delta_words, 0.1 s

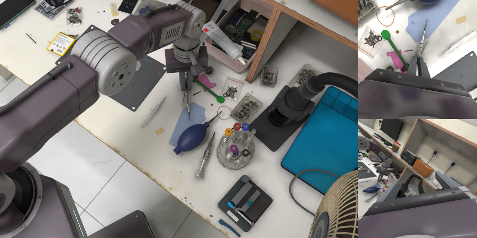R 214 377 -23, 14 6 99, 70 -71 -6, 110. L 17 816 453, 1 99 -11, -100 0 -10, 8. Camera 1670, -1 92 39, 100 1 0

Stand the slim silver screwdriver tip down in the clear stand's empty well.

R right 0 L down 1 close 8
